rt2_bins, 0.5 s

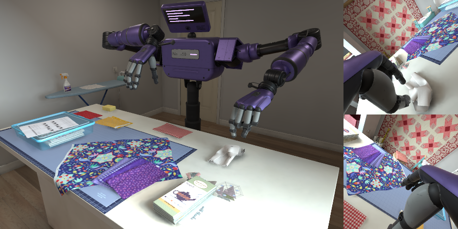R 661 62 307, 0 0 -100, 100 0 0, 168, tips 26 -18 216, 37 182 218, 7 183 219, -22 184 213, -49 181 180. L 659 701 125, 24 -5 -97, -94 24 -24, 20, tips 26 -49 217, 36 -115 219, 3 -76 130, -17 -70 116, -37 -68 105. Camera 1711 1101 591, -74 -59 -32, -62 79 -2

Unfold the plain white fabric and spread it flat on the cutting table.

0 128 128 128 128 128 128 0 128 128 128 128 128 128 128 128 128 128 128 128 128 128 128 127 132 126 123 125 143 224 128 128 128 128 128 128 128 128 128 128 128 128 128 128 128
